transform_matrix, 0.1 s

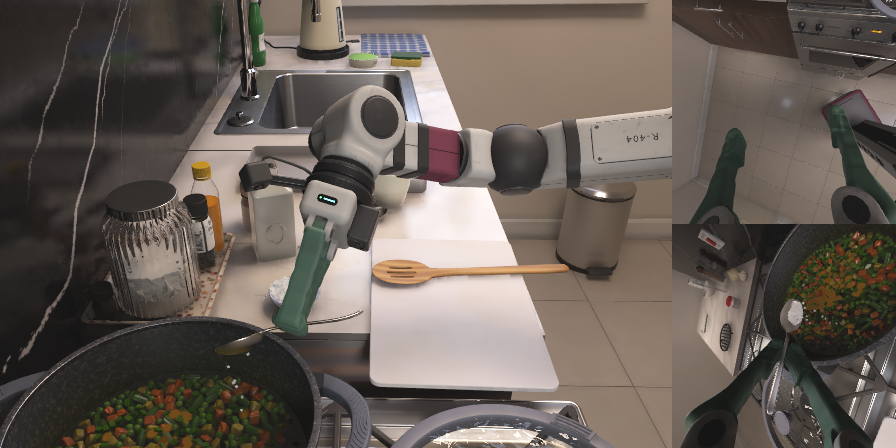R 589 -445 187, 73 28 -62, -47 -45 -76, 5. L 291 286 330, 41 0 -91, -29 -95 -13, 100. Camera 857 -92 542, -58 -64 -50, -73 68 -1
right matrix: 0.498 -0.472 0.727 0.589 -0.845 -0.453 0.285 -0.445 0.195 -0.756 -0.624 0.187; gripper: 0.005
left matrix: 0.865 -0.287 0.412 0.291 -0.315 -0.949 0.002 0.286 0.391 -0.132 -0.911 0.330; gripper: 0.100

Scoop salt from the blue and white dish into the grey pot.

right matrix: 0.465 -0.429 0.775 0.589 -0.878 -0.334 0.342 -0.446 0.113 -0.839 -0.532 0.187; gripper: 0.000
left matrix: 0.865 -0.286 0.413 0.291 -0.315 -0.949 0.003 0.286 0.391 -0.132 -0.911 0.330
